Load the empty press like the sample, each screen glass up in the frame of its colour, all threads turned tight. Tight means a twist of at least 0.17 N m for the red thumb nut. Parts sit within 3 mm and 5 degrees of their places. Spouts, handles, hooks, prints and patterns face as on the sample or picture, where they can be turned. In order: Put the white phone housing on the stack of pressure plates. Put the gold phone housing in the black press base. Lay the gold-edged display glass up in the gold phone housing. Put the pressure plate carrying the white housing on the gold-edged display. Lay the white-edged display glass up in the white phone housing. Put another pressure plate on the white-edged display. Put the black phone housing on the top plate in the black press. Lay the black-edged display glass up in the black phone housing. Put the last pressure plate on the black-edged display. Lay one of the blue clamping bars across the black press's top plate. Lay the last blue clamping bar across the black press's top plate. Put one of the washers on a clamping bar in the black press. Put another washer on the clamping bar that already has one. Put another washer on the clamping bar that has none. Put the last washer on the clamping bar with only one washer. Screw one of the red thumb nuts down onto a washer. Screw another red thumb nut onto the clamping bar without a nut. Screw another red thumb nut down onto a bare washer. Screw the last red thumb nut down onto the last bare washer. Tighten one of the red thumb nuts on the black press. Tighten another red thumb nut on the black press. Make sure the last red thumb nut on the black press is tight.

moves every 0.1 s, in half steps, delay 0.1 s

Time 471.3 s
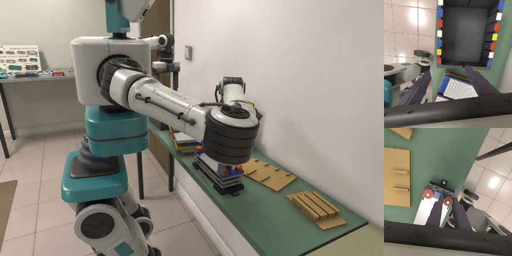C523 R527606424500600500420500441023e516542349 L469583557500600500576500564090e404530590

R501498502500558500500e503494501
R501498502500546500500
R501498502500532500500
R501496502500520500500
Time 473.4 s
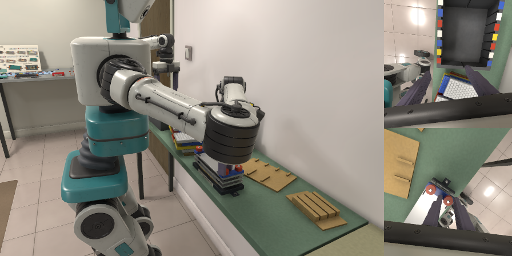C523 R527605424500600500448500414030e516542349 L469583557500600500576500564090e404530590

R500500500500382500500
R500500500500382500500
R500500500500382500500
R500500500500382500500
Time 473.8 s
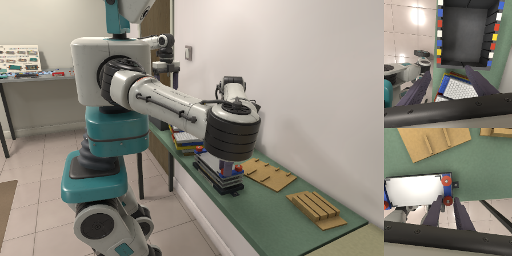C523 R528605424500600500534500406030e517540350 L469583557500600500576500565090e404530590

R500500500500382500500
R500500500501382502500e499494498
R500500500501386502500
R500500500500400500500
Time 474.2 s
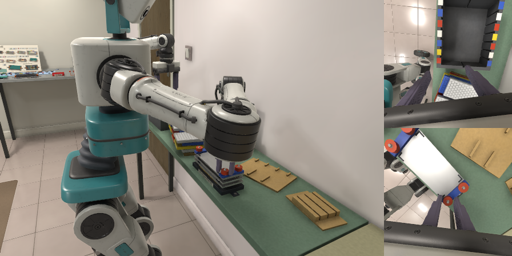C523 R527605424500600500594500467030e517540350 L469583557500600500576500564090e404530590

R500500500500418500486
R500500500500450500500
R500500500500478500500
hold
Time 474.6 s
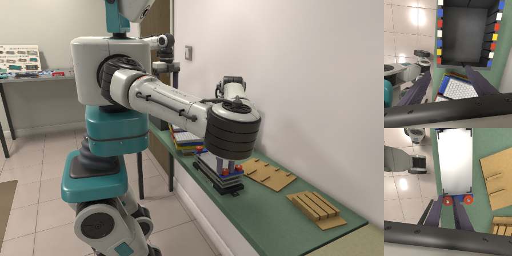C523 R527605424500600500597500525024e517540350 L469583557500600500576500564090e404530590

R500500500502498499500
hold
R500500500500500500490
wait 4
R500502500
hold
hold
R500502500500520500500
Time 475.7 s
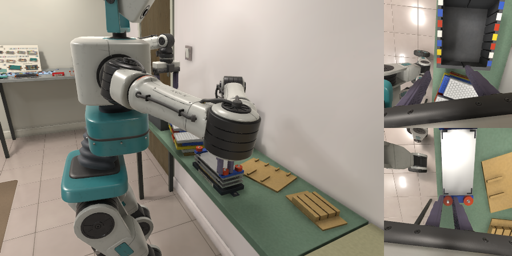C523 R527605424500600500596500529024e517540350 L469583557500600500576500564090e404530590

R500502500500544500500
R500502500500560500500e499496498
R500502500500570500500
R500502500500576500500
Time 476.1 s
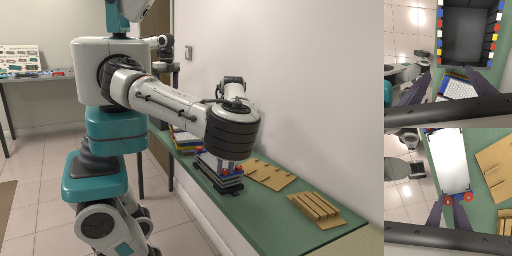C523 R527605424500600500600500502024e517540350 L469583557500600500576500564090e404530590

R501502497500580500500
R499502498500580500500
R499502498498580501500
R499502498498576501500
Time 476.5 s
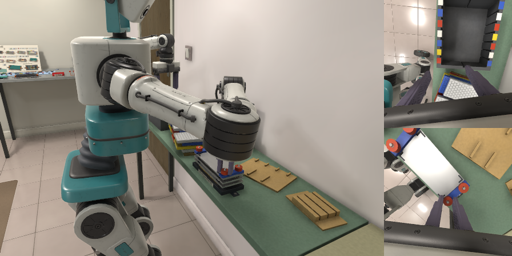C523 R528605424500600501588500452024e516540349 L469583557500600500576500564090e404530590

R500502500500564500500
R500502500500544500500
R500502500500526500500
R500502500500514500500
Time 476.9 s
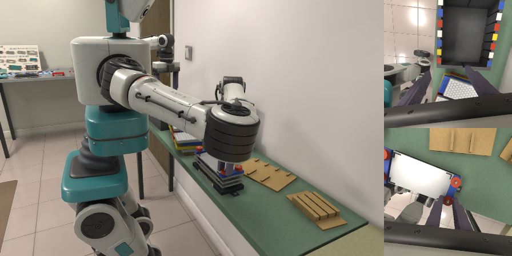C523 R527605424500600500561500421024e516541350 L469583557500600500576500564090e404530590

R500502500500508500500
hold
hold
R500502500500538500500e499496498
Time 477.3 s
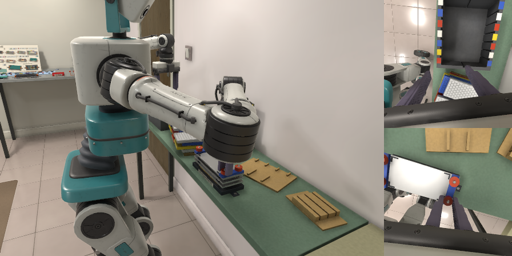C523 R527605424500600500557500418023e516541350 L469583557500600500576500564090e404530590

R500502500500566500500
R500502500500554500500
R500502500500534500500
hold
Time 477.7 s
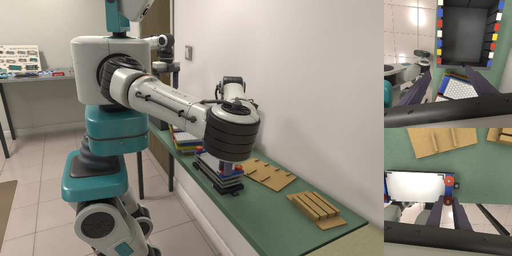C523 R527605424500600500532500405023e516541350 L469583557500600500576500564090e403529590

hold
hold
R500502500500510500510
R500502500500510500509
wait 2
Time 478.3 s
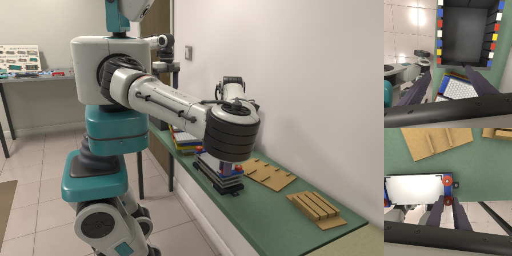C523 R527605424500600500527500404023e516541350 L469583557500600500576500564090e403529590

hold
hold
hold
hold
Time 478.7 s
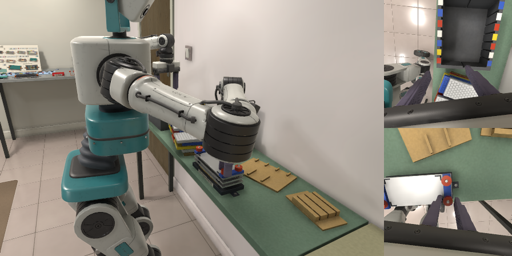C523 R527606424500600500524500403032e516541350 L469583557500600500576500564090e404529590

R500492500500484500500
R500482500500466500500
R503474501500444500500
R508470504500424500500
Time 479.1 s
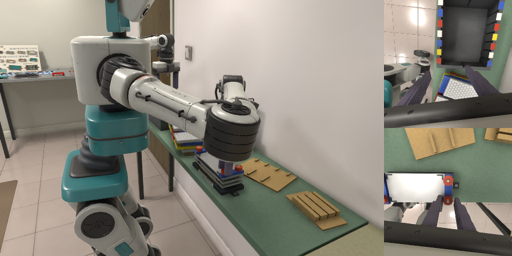C523 R527604424500600500535500406032e516540350 L469583557500600500576500564090e403529590

R518478509501408502500
R527488513501398502500e515488514
R529494514500392500500
R531496513499392498500
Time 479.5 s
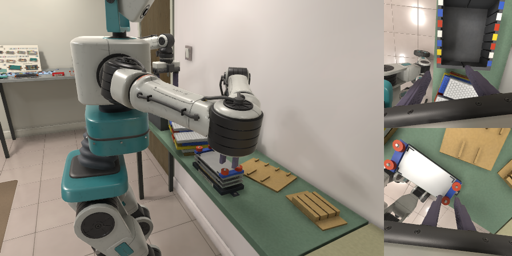C523 R531599426499600500585501447032e519538352 L469583557500600500576500564090e404530590

R529502514500392500500
R528506515500394500500
R523510512500402500500
R514516506500410500500
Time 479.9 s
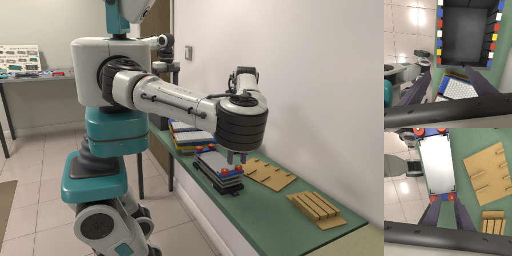C523 R537599429500600500597500525032e522539356 L469583557500600500576500564090e404530590

R507522502500418500500
R500524500502426499500
R500520500502442499500e497498499
R500514500500458500484
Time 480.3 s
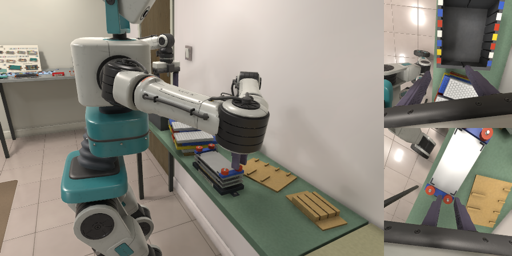C523 R539604430500600500564500577032e522540356 L469583557500600500576500564090e404530590

R500506500500478500500
hold
R500500500
hold
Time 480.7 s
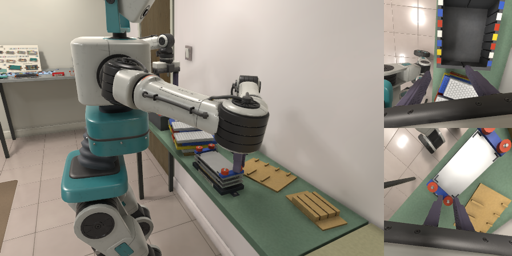C523 R539606430500600500548500588024e522540356 L469583557500600500576500564090e404530590

hold
hold
R500500500500500500490
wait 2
R500500500500528500500
R500500500500560500500
R500500500500582500500
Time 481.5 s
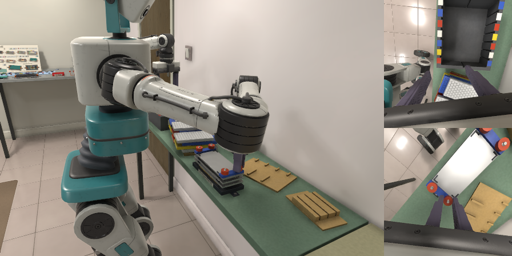C523 R539606430500600500555500584023e522540356 L469583557500600500576500564090e404530590

R500500500500596500500
R500500500500602500500
R500500500500602500500
R500500500498590501500
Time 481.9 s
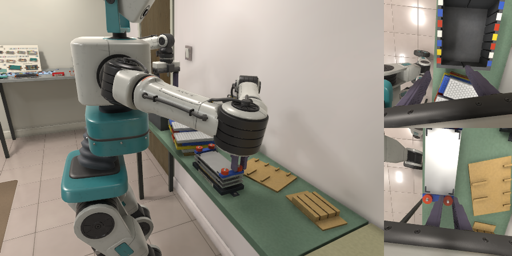C523 R539606430500600500595500530023e522541356 L469583557500600500576500564090e404530590

R500500500498574501500
R500500500500562500500e501498502
R500500500498558501500
R500500500498564501500
